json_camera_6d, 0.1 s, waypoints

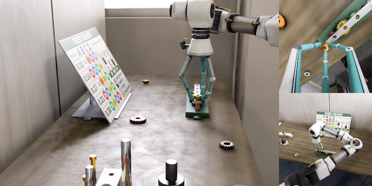R 206 12 1226, 2 96 28, 99 -6 13, 28, tips 0 -24 200, 11 14 201, -16 9 200. Base. Camera 1324, -1 -96 -28
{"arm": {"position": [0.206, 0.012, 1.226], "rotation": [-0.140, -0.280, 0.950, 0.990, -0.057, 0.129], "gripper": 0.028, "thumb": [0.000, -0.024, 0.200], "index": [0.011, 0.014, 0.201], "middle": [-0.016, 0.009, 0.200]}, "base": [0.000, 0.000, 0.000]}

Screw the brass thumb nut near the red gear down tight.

{"arm": {"position": [0.203, 0.012, 1.226], "rotation": [-0.136, -0.279, 0.951, 0.991, -0.051, 0.126], "gripper": 0.011, "thumb": [0.000, -0.024, 0.200], "index": [0.006, 0.003, 0.200], "middle": [-0.016, 0.009, 0.200]}, "base": [-0.001, 0.000, 0.000]}
